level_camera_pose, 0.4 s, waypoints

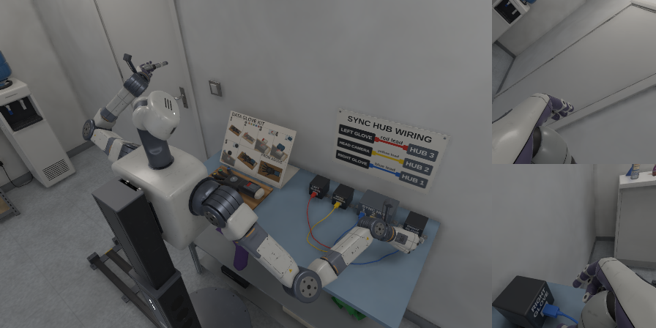R 530 984 740, 44 71 55, 78 -1 -62, 38, tips 15 10 124, 15 83 125, 6 43 73, -10 41 64, -21 38 58. L -437 453 1343, 61 -3 79, 78 -18 -60, 96, tips 15 12 123, 21 -106 124, 4 -106 125, -13 -107 122, -28 -104 102. Base. Camera 1068, -6 62 79, 100 9 0
R633746435544571555578499438038t500500500i500500500m500500500r500500500l500500500 L391613586561497579578482440096t500500500i500500500m500500500r500500500l500500500 B500500500

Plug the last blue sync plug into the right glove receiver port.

R621731421544571555579499438038t500499500m500500501r500499502l500501502
